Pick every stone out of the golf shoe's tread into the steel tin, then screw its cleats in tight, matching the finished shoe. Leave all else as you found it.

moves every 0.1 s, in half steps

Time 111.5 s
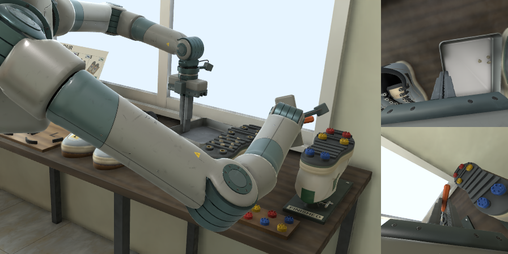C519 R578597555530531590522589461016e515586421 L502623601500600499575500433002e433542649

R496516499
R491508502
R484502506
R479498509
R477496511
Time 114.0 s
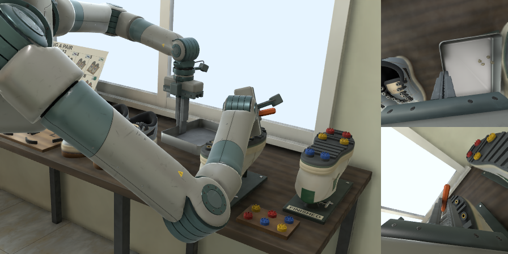C519 R554596568531532590522589461016e506599431 L497624595500600500577500436002e432542649

R504488431 L436496408500490500500
R504494423 L432496397500488502500e532512487
R506498423 L441498395500486500500e546514480
R504498431 L452498400498486500500
R504500448 L468498420498490500500
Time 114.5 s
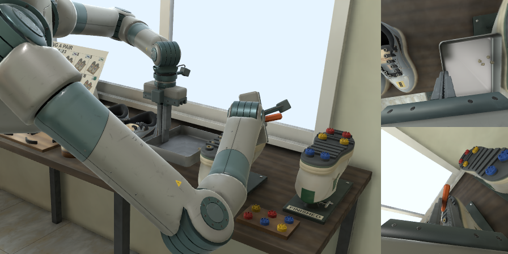C519 R555595552531531590522589461016e506598416 L485624574501600501583500445002e440546646

R501502463 L481498444498494501500
R499512479 L491498469
R497520489
R497520497
R496516499
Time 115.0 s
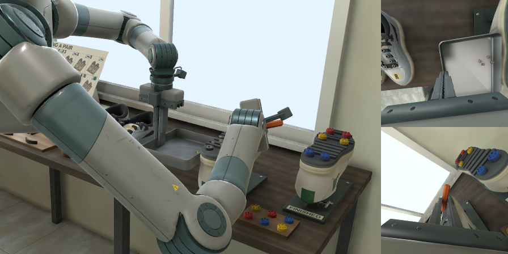C519 R555599549530531590522589461016e505598411 L483624568500600500585500448002e445548643

R493508502
R486502505
R482498508
R479496509
R474498512
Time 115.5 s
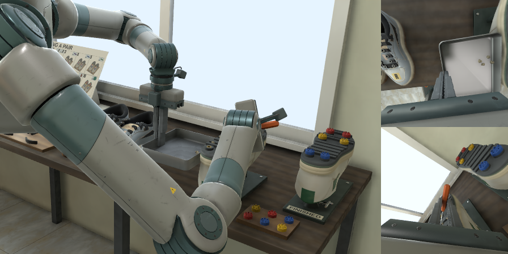C519 R552600551531531590523589461016e503600413 L483624568500600500585500448002e445548643

R467498517
R462498520
R462494522
R479484509
R506472491
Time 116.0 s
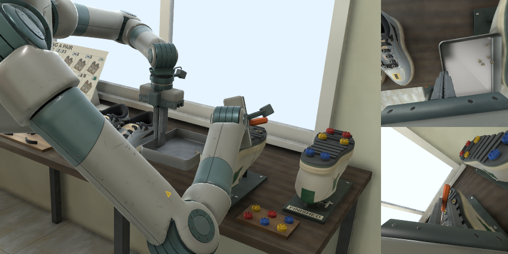C519 R546598555531531590522589461016e501604417 L483624569500600500585500447002e445548643

R538472472
R557480460
R567488452
R567494454
R555498460
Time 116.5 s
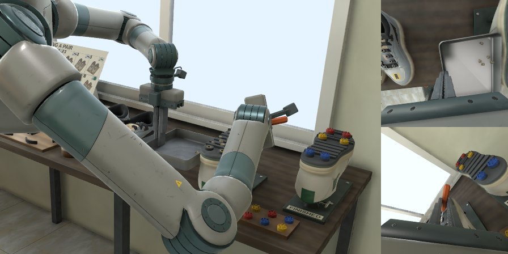C519 R558595547530531590522589461016e507596410 L483624568500600500585500448002e445548643

R540502471
R521512482
R508518492
R499520496
R496516499
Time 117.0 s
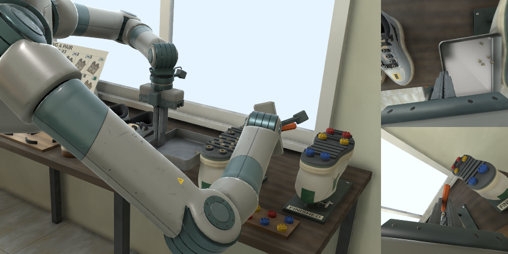C519 R563599543530531590523589461016e508593407 L483624568500600500585500448002e445548643

R491508502
R486502505
R482498508
R477496511
R470496515
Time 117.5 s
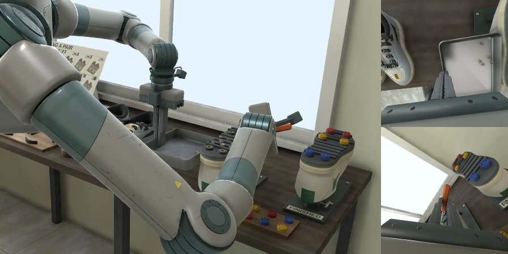C519 R560600546531531590522589461016e506595408 L483624568500600500585500448002e445548643

R462498522
R452500528
R443500533
R438498536
R440496535
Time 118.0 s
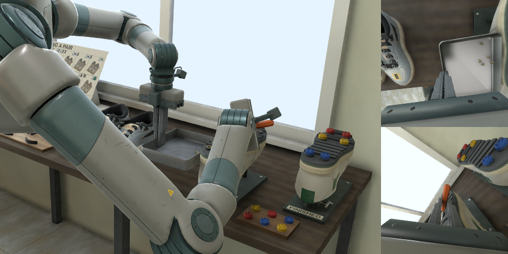C519 R549600553530531590522589461016e502602414 L483624568500600500585500447002e445548643

R459496523
hold
hold
hold
hold
hold
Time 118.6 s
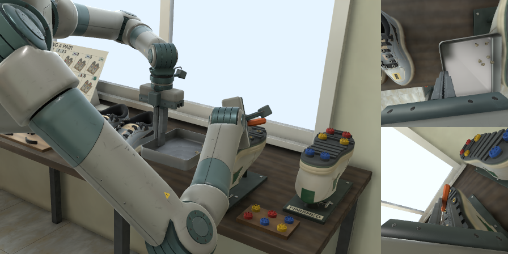C519 R545600555530531590522589461016e500605418 L483624568500600500585500447002e445548643

hold
R498500500
hold
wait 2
R501482494
R503470488
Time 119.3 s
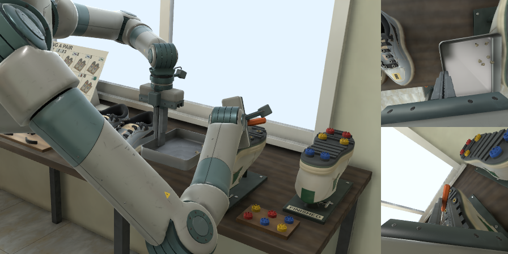C519 R545599555531531590522589461016e500605418 L483624568500600500585500447002e445548643

R510468476
R515478463
R519488455
R519494455
R515498463
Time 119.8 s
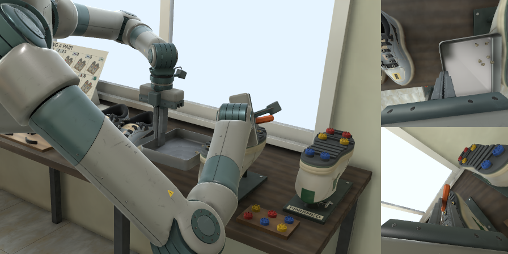C519 R549595547531531590522589461016e503601411 L483624568500600500585501448002e445548643

R511502472
R506512483
R502520492
R499522498
R496516499
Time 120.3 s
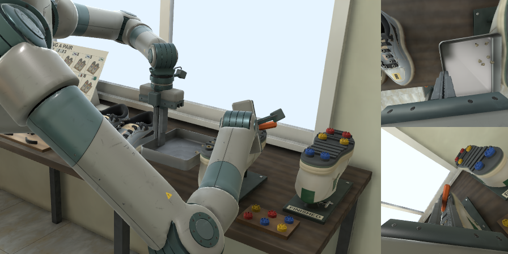C519 R550599545530531590522589461016e502600407 L483624568500600500585500447002e445548643

R492508500
R489502503
R484498506
R481496510
R479498511
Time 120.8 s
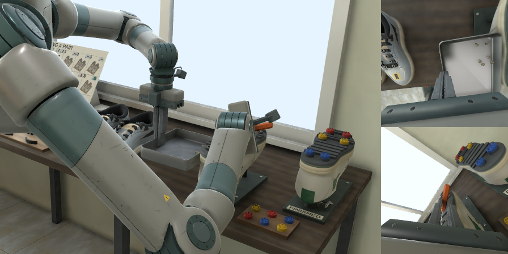C519 R548600547531531590523589461016e501602409 L483624568500600500585501448002e445548643

R474500512
R472500514
R472496514
R491482502
R518472486
